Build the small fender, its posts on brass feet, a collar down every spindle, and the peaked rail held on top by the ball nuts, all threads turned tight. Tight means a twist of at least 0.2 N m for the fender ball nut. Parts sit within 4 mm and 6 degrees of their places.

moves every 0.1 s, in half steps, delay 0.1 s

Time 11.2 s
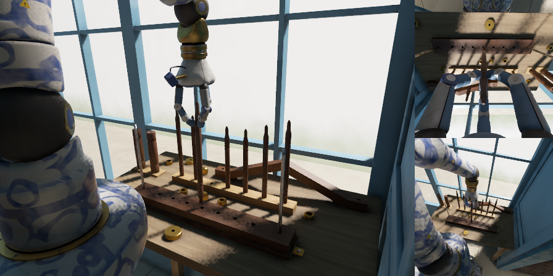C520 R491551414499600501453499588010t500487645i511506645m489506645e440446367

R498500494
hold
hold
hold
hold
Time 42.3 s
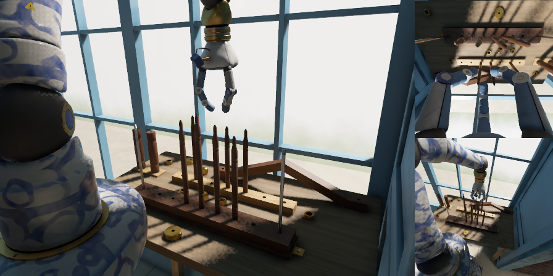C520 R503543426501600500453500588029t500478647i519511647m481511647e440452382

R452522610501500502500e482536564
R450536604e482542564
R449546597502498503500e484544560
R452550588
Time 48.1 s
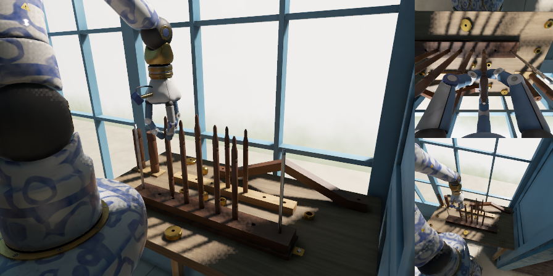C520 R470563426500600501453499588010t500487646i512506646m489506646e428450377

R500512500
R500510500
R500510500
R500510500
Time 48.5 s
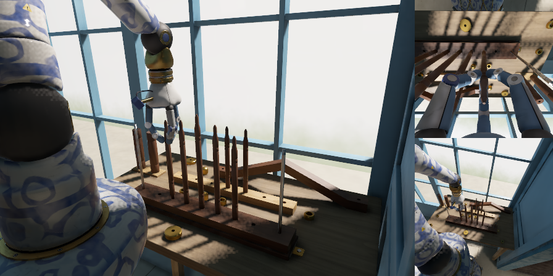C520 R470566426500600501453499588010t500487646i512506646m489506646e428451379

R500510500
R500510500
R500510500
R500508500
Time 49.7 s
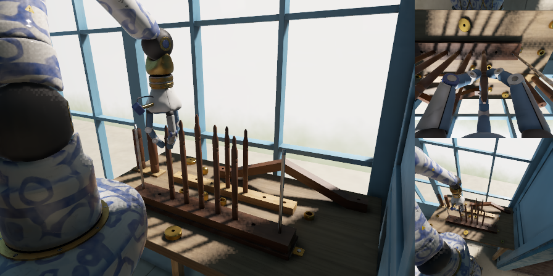C520 R470568426500600501453499588014t500485646i514507647m487507647e428452381

Rt500497499
Rt500494500i505503500m494504500
Rt500494501i505503501
Ri504503501
hold
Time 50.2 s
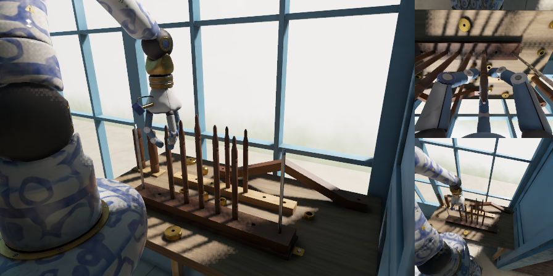C520 R470568426500600501453499588026t500479646i518510646m482510647e428452381

R502490499t500499500
R502472499
R500454500
R500444500e498484461
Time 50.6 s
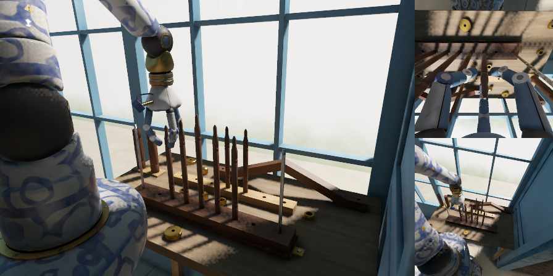C520 R470564426500600501452499588028t500478646i519511647m481511647e428450376

R502448503
R505458508
R517462522
R534458538
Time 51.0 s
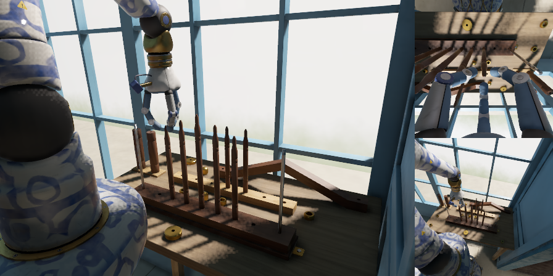C520 R471554427500600501452499588028t500478646i519511647m481511647e429448372

R554462551
R575476557
R592498555e527544590
R604522547e544554593
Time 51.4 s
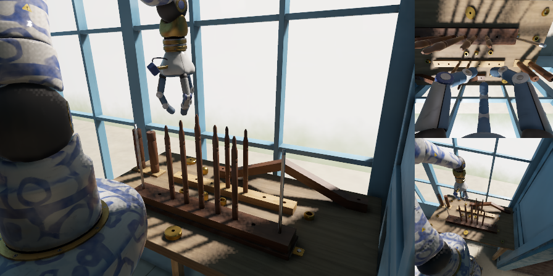C520 R484547438499600500452499588028t500478646i519511647m481511647e432455387

R605544534500500500500
R597560521
R578562509
R553554501
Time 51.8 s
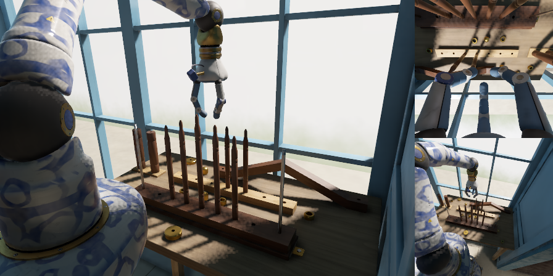C520 R505558445498600500452500588028t500478646i519511647m481511647e445467402

R532546498
R514544500
R504546500e504520517
R500546500
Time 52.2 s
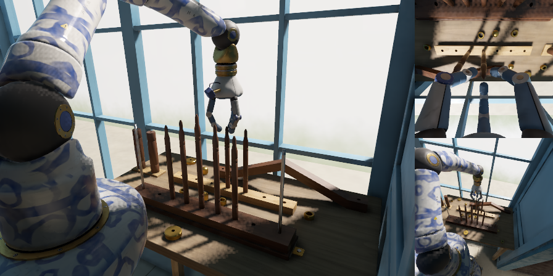C520 R511568445499600500452499588028t500478646i519511647m481511647e449472406

R499544498
R499534498
R500520500
hold
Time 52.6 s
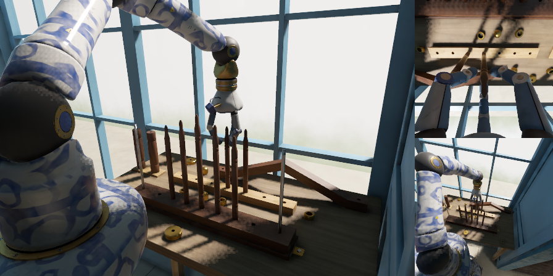C520 R511577445499600500453499588028t500478646i519511647m481511647e450475409

hold
hold
R500500500
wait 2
Rt500502500i498499500m502499500
Rt500507500i493496500m507496500
Rt500509500i492496500m508495500
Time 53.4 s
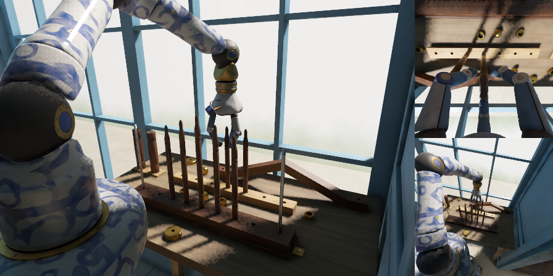C520 R511577445499600501453499588026t500479646i518511647m482511647e450475409

Rt500503499i495497498m505497498
Rt500501500i498499500m502499500
Rt500504500
Rt500504499i496497498m505497498
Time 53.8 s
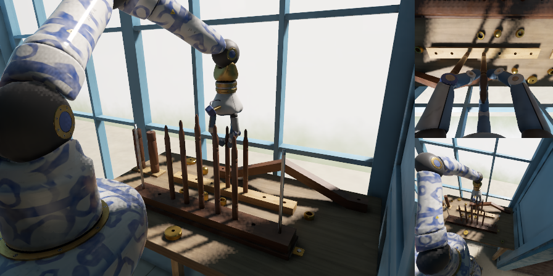C520 R511577445499600501453499588014t500484646i513507647m487507647e450475409

Rt500506497i491495495m509494495
R500498500t500508495i487492492m513492492
R500488500i488494493m512493493
R499478498i489494494m511494494
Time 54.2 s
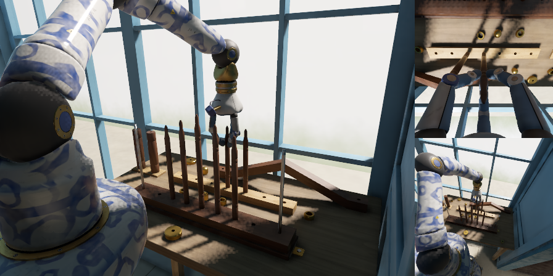C520 R511577445499600501453499588010t500487646i511506646m489506646e450474408

R499470498
R497470499
R486472500
R469474501
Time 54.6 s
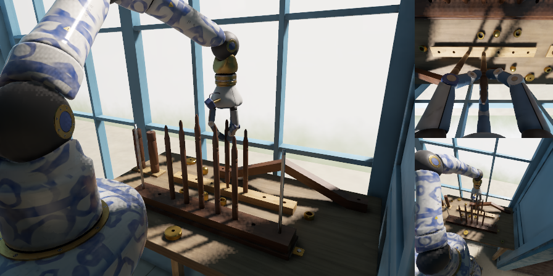C520 R510571445499600501453499588010t500487645i511506646m489506646e448471406

R447472499e459476484
R428466499e446470475
R409462495
R395464489
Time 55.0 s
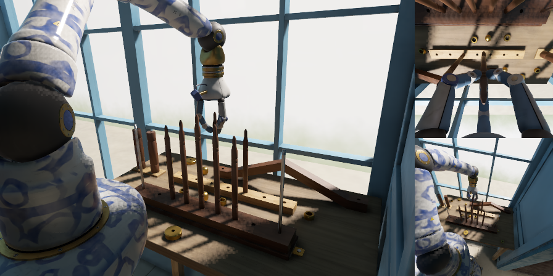C520 R497564445499600501453499588010t500487645i511506646m489506646e437464399

R387470483
R384478479
R393488474e450468442
R407498470
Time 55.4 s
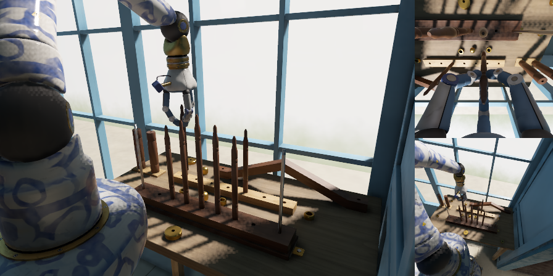C520 R473558441500600501453499588010t500487645i511506646m489506646e425455385

R433512470
R457522471
R477526479
R489528486
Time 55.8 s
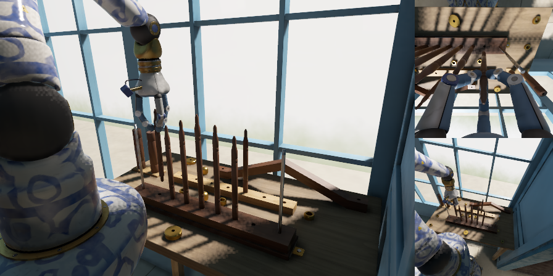C520 R460561434500600500453499588010t500487645i511506646m489506646e422452379

R496524493
R498516497
hold
R502502499
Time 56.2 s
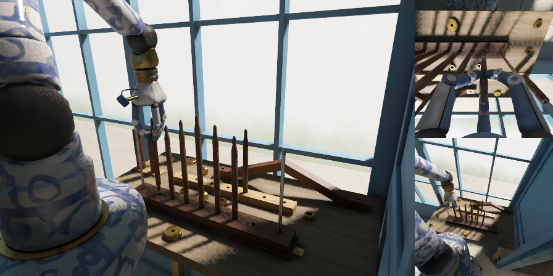C520 R459566433500600500453500588010t500487645i511506646m489506646e422453381

hold
hold
hold
R500502500
R499506498
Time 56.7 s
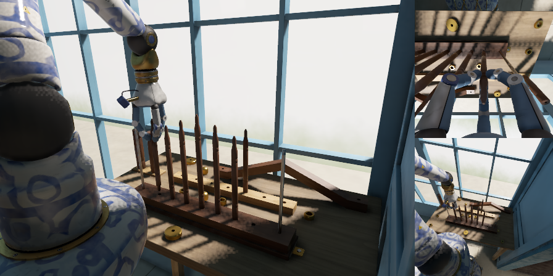C520 R459566433499600500453500588010t500487645i511506646m489506646e422453381

R499508498502500499500
R499510498i489495495m512494494
R499510498502500499500
R500510500
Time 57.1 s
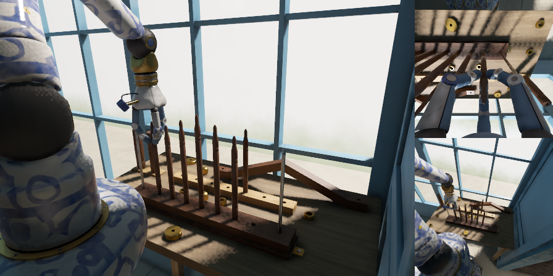C520 R459568432500600501453499588010t500487645i511506646m489506646e422453381

R500510500
R500512500
R500498500
hold
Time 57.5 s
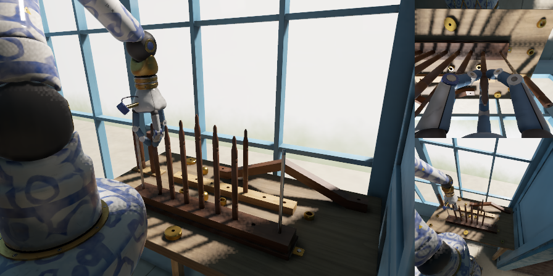C520 R459569432500600501453499588010t500487645i511507646m489507646e422454382

hold
hold
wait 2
R500496500t500506497i488495493m512493493
R500492500
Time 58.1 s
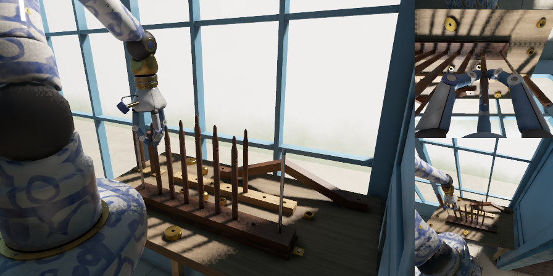C520 R459569433500600501453499588010t500487645i511507646m489507646e422453382

R500492500
hold
hold
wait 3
R500502500503500501500
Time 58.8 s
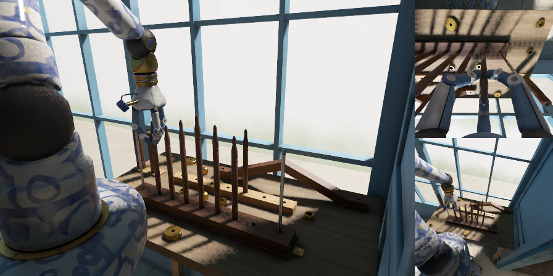C520 R459568433500600501453499588010t500487645i511507646m489506646e422453381

R499504498
R499508498502500499500
R500510500
R502512499
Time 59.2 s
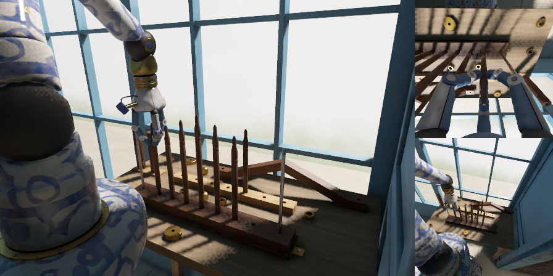C520 R459569433501600503453498588010t500487645i511507646m489506646e422453381

R502512499
R500510500
R500510500
R500510500
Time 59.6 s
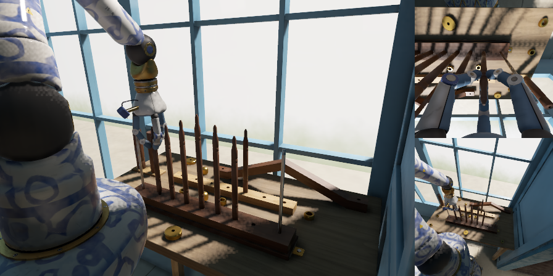C520 R459572432501600503453498588010t500487645i511507646m489506646e422454383

R500510500
R500510500
hold
hold
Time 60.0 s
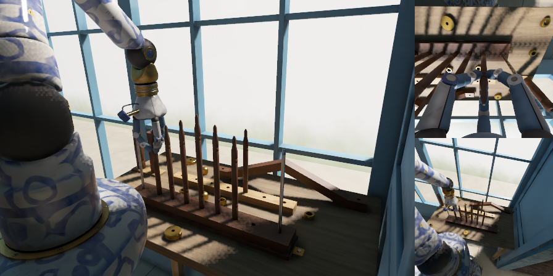C520 R459574432501600503453498588010t500487645i511507646m489506646e422455385

Rt500505498i491495495m511495494
Rt500502499i496498498m505498498
Rt500499500i500501500m499500500
Ri501501500
Rt500498500i501501500m499501500
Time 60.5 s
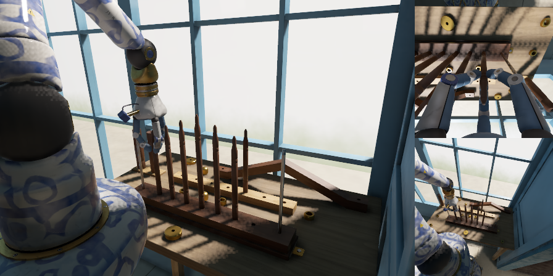C520 R459574432501600503453498588014t500485646i513508646m487507647e422455384

Rt500498500i502501500m498501500
Rt500496500i504502500m496503500
Rt500495500i506503500m494504500
Rt500495501m495503500
hold
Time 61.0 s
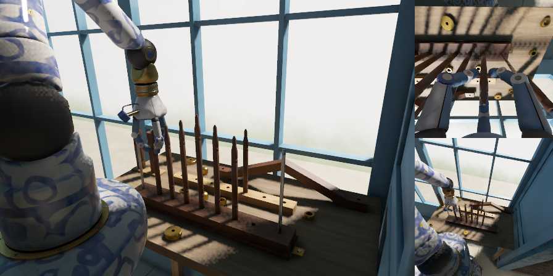C520 R459574432501600503453498588025t500480646i518510646m482511646e422455384

R500498500
R500482500
R499458498t500499500
R501438497
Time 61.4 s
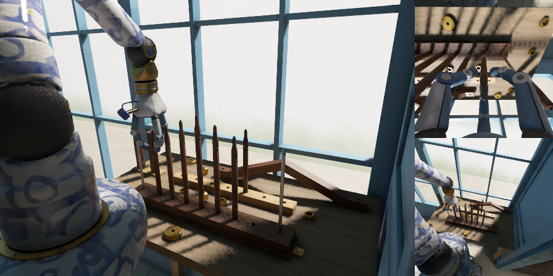C520 R459569432501600503453498588028t500478646i519511646m481511647e422453381

R502428499e505478452
R516424502e507482460
R533424507
R561430510498500501500
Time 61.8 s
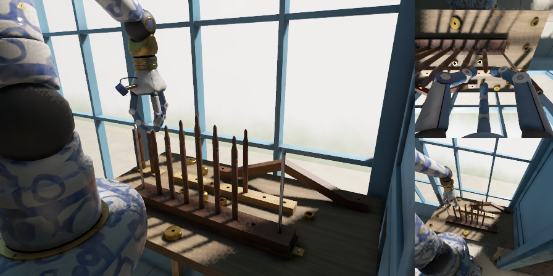C520 R462553433500600503452497588029t500477646i519511646m481511647e425449372

R589438516
R606458517
R615478516497500499500
R622500512e539538579
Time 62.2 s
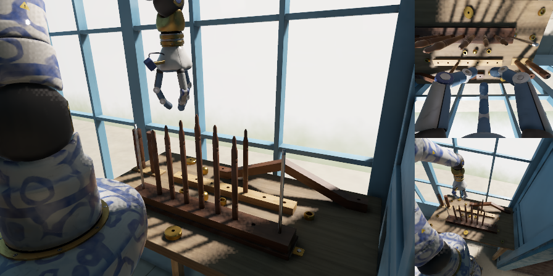C520 R484544437499600502452498588029t500477646i519511646m481511647e431452381

R620518508498500501500e551544579
R615536504e562546570
R611550502e568550561
R599560498499502498500
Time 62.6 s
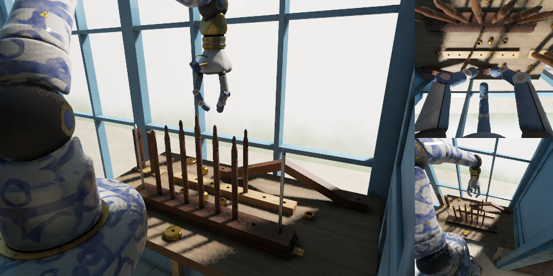C520 R509551438498600501453498588029t500477646i519511646m481511647e444462397

R583564496
R560558497
R540550496
R519544497
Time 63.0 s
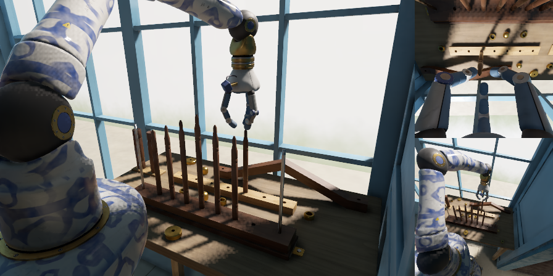C520 R523563437498600500453499588029t500477646i519511646m481511647e456471404

R506544498
R500546500
R500546500e504520517
R500538500
